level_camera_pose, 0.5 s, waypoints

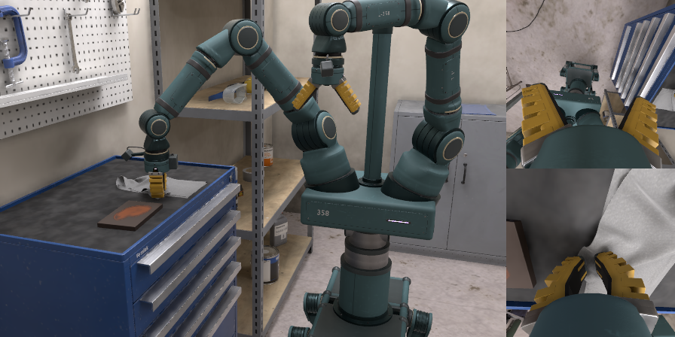R -267 481 1362, -1 100 7, -2 -7 100, 14. L 161 211 1121, 0 100 0, -95 0 32, 87. Camera 604, 0 29 96, 100 0 0
R433620590499600507498493600014 L540553530500600500405500532087

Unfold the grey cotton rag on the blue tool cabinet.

R433620591499600507498493600007
